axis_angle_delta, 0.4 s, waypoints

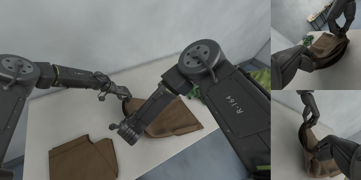R 417 0 943, 13 -1 -99, 95 -29 13, 0, tips 13 40 101, 18 49 106, 2 46 105, -10 41 102, -23 43 92. L 539 55 941, -5 -16 -99, -16 98 -15, 0, tips 9 -41 100, 17 -49 105, 3 -51 105, -11 -47 103, -23 -46 92. Base. Head 0 49. Camera 133 1 1505, 66 0 -75, 0 -100 0

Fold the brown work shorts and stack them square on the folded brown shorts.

right position: 2.8 -2.1 5.3; rotation: 0.36 -0.67 0.65 4.3; thumb: 0.6 3.0 -2.1; index: -0.2 -2.5 -1.2; middle: 0.2 -1.1 -0.6; ring: 0.0 0.0 0.0; little: 0.0 0.0 0.0
left position: 2.2 -0.9 5.4; rotation: -0.70 -0.14 0.70 16.9; thumb: 0.9 -2.6 -1.8; index: 0.0 2.2 -1.1; middle: 0.1 1.3 -0.6; ring: 0.0 0.2 -0.1; little: 0.0 -0.1 0.0
base: 0.0 0.0 0.0
